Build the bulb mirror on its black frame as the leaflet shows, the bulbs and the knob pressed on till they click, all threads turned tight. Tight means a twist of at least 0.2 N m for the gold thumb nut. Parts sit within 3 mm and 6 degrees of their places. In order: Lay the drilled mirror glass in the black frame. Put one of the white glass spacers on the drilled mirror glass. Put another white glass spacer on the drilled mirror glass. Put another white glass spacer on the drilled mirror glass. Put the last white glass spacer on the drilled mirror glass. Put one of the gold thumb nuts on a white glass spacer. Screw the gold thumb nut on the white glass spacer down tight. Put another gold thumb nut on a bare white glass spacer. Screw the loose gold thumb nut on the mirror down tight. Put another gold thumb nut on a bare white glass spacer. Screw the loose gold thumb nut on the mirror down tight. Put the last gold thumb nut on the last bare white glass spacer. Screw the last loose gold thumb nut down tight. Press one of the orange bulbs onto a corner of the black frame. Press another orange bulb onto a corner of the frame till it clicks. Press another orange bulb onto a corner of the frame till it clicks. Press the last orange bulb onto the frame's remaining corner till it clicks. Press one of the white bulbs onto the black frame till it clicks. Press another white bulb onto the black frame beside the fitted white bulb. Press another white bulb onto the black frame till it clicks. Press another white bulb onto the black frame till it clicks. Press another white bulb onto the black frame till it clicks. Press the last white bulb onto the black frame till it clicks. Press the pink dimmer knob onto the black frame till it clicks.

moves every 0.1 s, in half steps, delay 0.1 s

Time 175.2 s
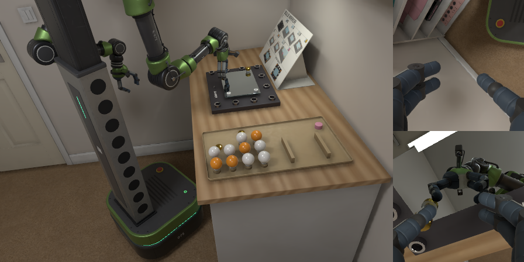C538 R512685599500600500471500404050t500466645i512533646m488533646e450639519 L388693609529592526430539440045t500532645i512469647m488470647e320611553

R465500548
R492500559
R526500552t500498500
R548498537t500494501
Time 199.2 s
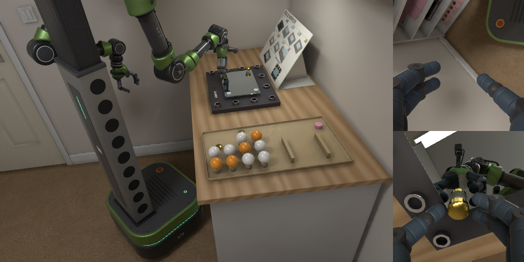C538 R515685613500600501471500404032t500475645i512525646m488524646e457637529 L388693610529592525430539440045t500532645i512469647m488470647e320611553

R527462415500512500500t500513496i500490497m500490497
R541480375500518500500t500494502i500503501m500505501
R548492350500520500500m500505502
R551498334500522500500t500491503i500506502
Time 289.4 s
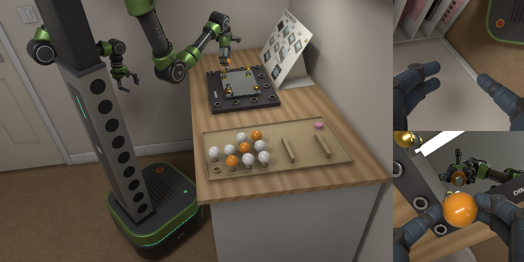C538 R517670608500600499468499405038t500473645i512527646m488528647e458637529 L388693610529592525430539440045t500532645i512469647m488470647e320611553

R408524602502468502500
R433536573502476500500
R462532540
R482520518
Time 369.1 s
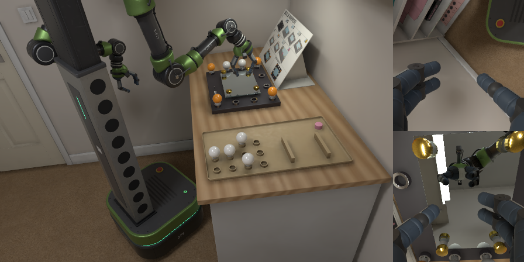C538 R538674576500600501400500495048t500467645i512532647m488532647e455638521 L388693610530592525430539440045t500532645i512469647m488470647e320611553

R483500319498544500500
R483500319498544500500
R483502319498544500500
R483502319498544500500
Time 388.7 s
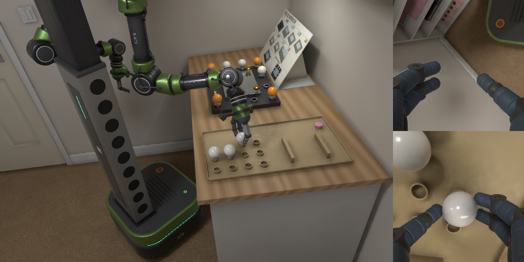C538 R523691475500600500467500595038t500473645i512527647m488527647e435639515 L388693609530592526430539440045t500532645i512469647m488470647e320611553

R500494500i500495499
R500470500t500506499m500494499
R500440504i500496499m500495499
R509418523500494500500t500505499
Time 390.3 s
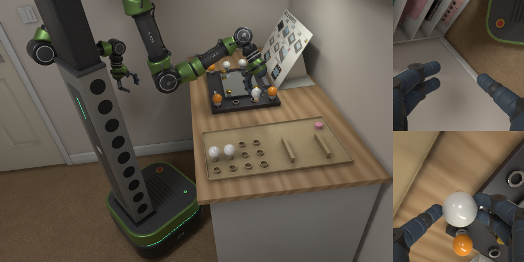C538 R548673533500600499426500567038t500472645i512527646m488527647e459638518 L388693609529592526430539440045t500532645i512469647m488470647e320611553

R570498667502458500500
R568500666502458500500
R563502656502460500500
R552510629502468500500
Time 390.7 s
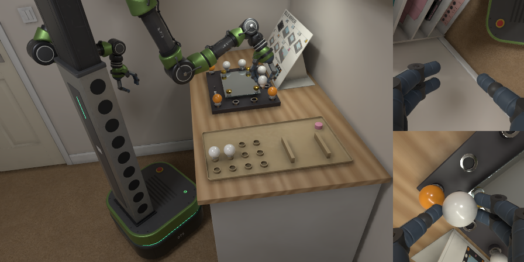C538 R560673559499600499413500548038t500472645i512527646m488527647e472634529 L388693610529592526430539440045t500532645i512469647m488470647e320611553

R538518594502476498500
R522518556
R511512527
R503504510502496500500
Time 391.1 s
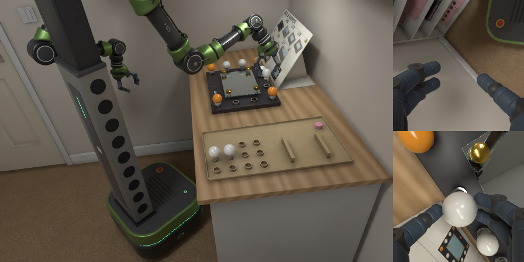C538 R565675573500600499407500537038t500472645i512527646m488527647e477631534 L388693610529592525430539440045t500532645i512469647m488470647e320611553

R500500502502498500500
hold
hold
hold
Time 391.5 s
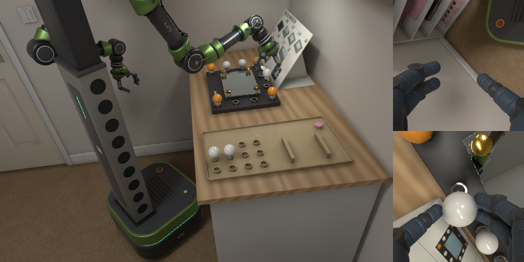C538 R566676575500600500407500536038t500472645i512527646m488527647e478630534 L388693610529592525430539440045t500532645i512469647m488470647e320611553

hold
hold
R498498498
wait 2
R498518498
R498536498
R498542496
R498534498
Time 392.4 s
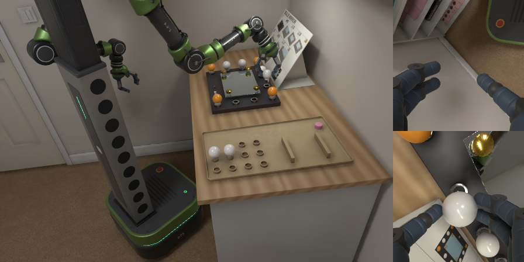C538 R566678575500600500407500536038t500472645i512527646m488527647e477631534 L388693610529592525430539440045t500532645i512469647m488470647e320611553

R498522498
hold
hold
hold
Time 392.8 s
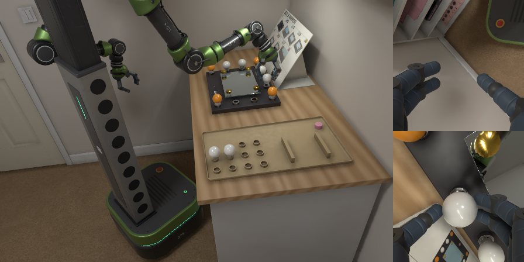C538 R566683574500600500407500536038t500472645i512527646m488527647e477631534 L388693610529592525430539440045t500532645i512469647m488470647e320611553

hold
R498494496
R497488494
R499494494
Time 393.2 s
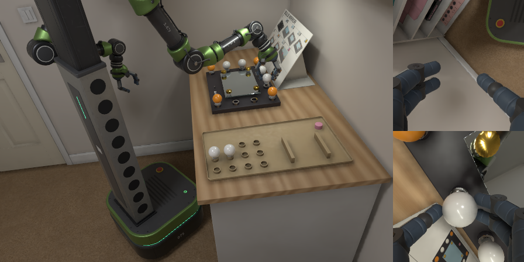C538 R566682574500600500407500536038t500472645i512527646m488527647e477631534 L388693610529592525430539440045t500532645i512469647m488470647e320611553

R500502496
R500508498
hold
R498502500
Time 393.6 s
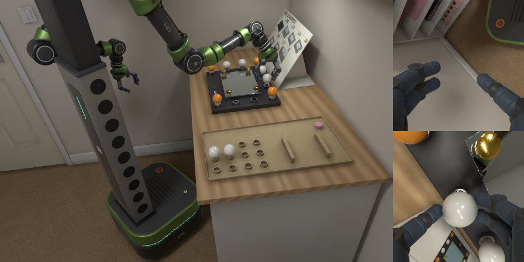C538 R566682574500600500407500536038t500472645i512527646m488527647e477631534 L388693610529592525430539440045t500532645i512469647m488470647e320611553

hold
hold
R498496498
R498490498
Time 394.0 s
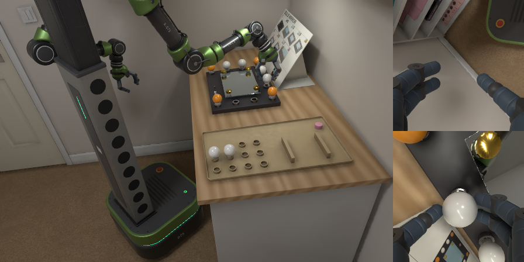C538 R566682574500600500407500536038t500472645i512527646m488527647e477631534 L388693610529592525430539440045t500532645i512469647m488470647e320611553

R498490502
R501492506
R501500506
R500508504
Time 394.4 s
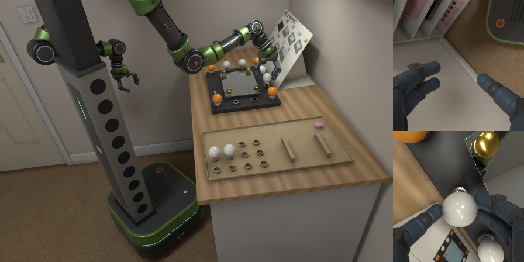C538 R566682574500600500407500536038t500472645i512527646m488527647e477631534 L388693610529592525430539440045t500532645i512469647m488470647e320611553

hold
hold
hold
R498500498
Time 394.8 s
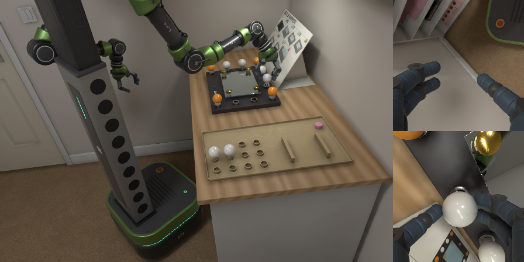C538 R566683575500600500407500536038t500472645i512527646m488527647e477631534 L388693610529592525430539440045t500532645i512469647m488470647e320611553

hold
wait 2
Rt500507498i500495499m500493498
R498502500t500516495i500488497m500486496
R498508500t500525491i500481495m500479494
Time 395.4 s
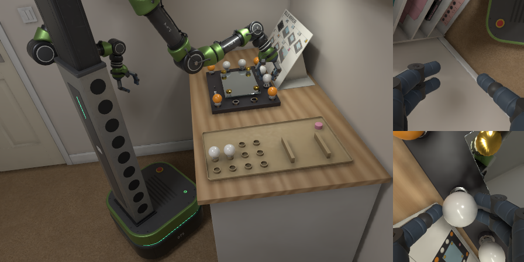C538 R566683575500600500407500536037t500473645i512527646m488527646e477631534 L388693610529592525430539440045t500532645i512469647m488470647e320611553

R498512500t500527489i500479493m500477492
R498514498i500479494
R498514498t500523491i500481494m500479493
R500514498t500517494i500486496m500483495
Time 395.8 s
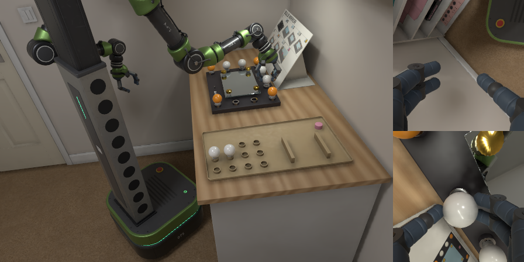C538 R566685575500600500407500536035t500474644i512526646m488527646e477631534 L388693610529592525430539440045t500532645i512469647m488470647e320611553

R498516500t500519494i500484496m500482495
R498520500t500522493i500482495m500480494
R498524500t500525491i500480494m500478493
R500528498t500526490m500477493
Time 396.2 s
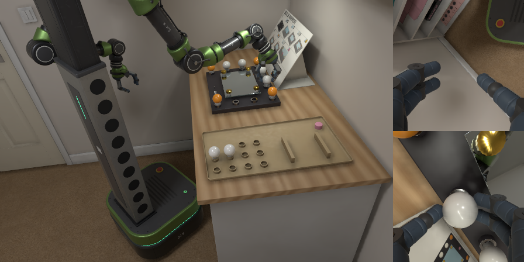C538 R566686575500600500407500536035t500474644i512526646m488527646e478630534 L387693609530592526430539440045t500532645i512469647m488470647e320611553

R500532498m500478493
hold
R502502500
hold
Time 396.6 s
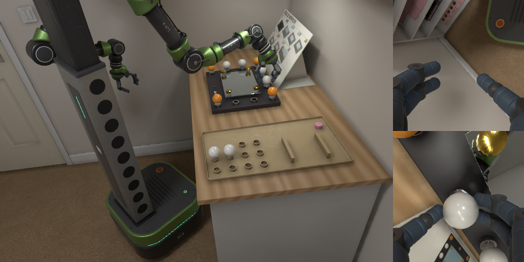C538 R566686575500600501407500536035t500475644i512526645m488527646e478630534 L387693609530592526430539440045t500532645i512469647m488470647e320611553

hold
hold
hold
hold
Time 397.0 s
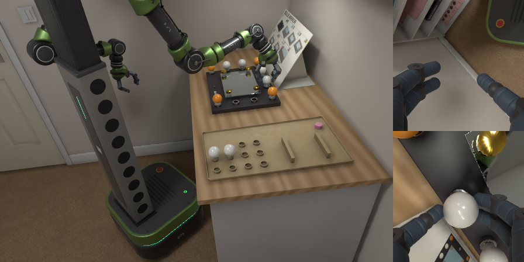C538 R566686575499600500407499536035t500475644i512527646m488527646e478631534 L388693609530592525430539440045t500532645i512469647m488470647e320611553

R500500500500500500500
hold
hold
hold
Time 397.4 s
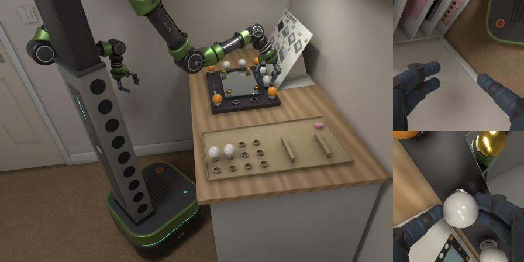C538 R566686575499600500407499536035t500475644i512527646m488527646e478631534 L388693610529592525430539440045t500532645i512469647m488470647e320611553

R500498500
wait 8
R498498500500500500500t500513496i500489497m500488497
Rt500499500i500499500m500499500
Rt500499500i500501500m500501500
Rt500498500i500503500m500503500
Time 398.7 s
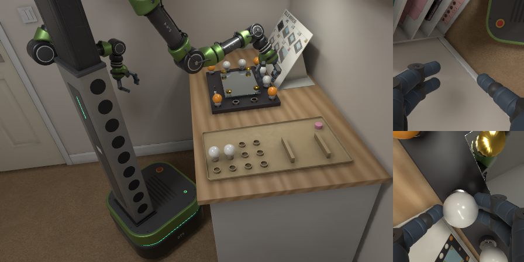C538 R566686575499600500407499536037t500473644i512527646m488527646e478631534 L388693610529592525430539440045t500532645i512469647m488470647e320611553

R500500500t500497500i500504500m500504500
Rt500495500i500505500m500505500
Rt500494500
Rt500495501
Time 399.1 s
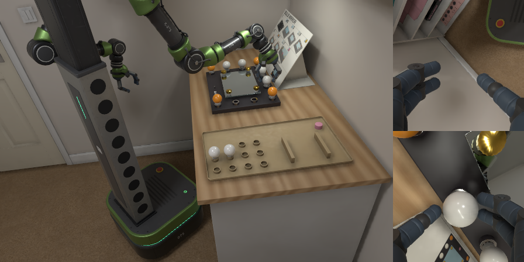C538 R566686575499600500407499536046t500469644i512532646m488532646e478630534 L388693610529592525430539440045t500532645i512469647m488470647e320611553

hold
Ri500501501
R498484498500500498500
R498460498
R495440494500502498500t500503500i500498500m500498500
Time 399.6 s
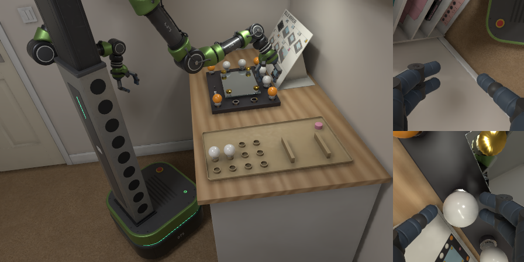C538 R566685575499600500407499536052t500465645i512534647m488534646e478630534 L388693610529592525430539440045t500532645i512469647m488470647e320611553

R491434487500504500500t500510498i500492498m500493499
R478444462500512500500t500504499i500496499m500497500
R462462428500522500500t500499500i500501500m500500501
R446480391500532500500i500503501m500503501
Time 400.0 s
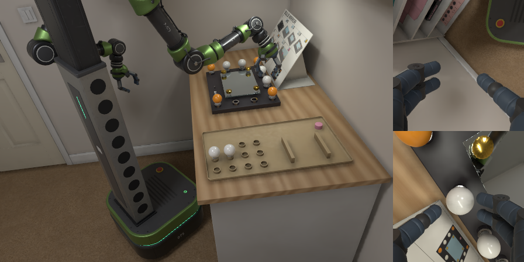C538 R565676573500600500408500538041t500471644i512529646m488529646e477631533 L388693610529592525430539440045t500532645i512469647m488470647e320611553

R433492364500540500500
R425496347500546500500t500499501
R421498342500548500500
R418500338500548500500
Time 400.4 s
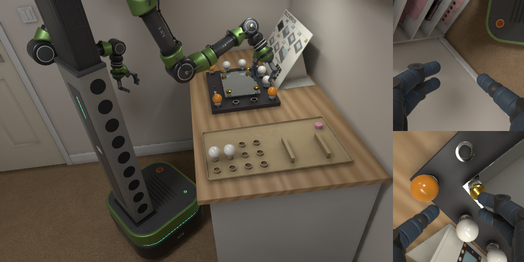C538 R556674554500600501417500555048t500467645i512532647m488532647e467636524 L388693610529592525430539440045t500532645i512469647m488470647e320611553

R418500338498548502500
R418500338498550502500
R418500338498550502500
R418500338498550500500
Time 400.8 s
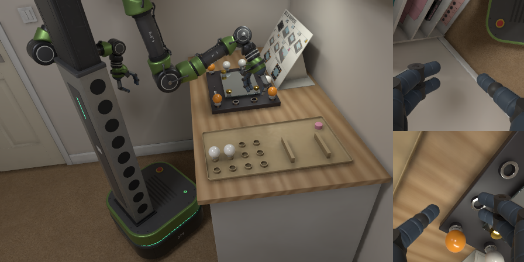C538 R542674526500600501436499577048t500467646i512532647m488532647e449639514 L388693609529592525430539440045t500532645i512469647m488470647e320611553

R418502338498550500500
R420502338498550500500
R420502338498550500500
R420500338498548500500
